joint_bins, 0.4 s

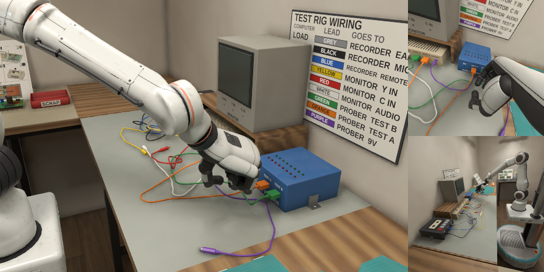R joints 35 4 117 35 46 -60, 567 -172 77, 6 32 -94, 98 -22 -2, 5, tips 24 47 154, 25 86 157, 9 62 105, -14 57 94, -30 56 84. Torso joints 404. Base. Camera 213 -801 519, 39 83 -40, 91 -42 0

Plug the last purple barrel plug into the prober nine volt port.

157 171 77 95 217 25 10 128 128 128 128 128 128 128 128 128 128 128 128 128 128 128 128 128 128 128
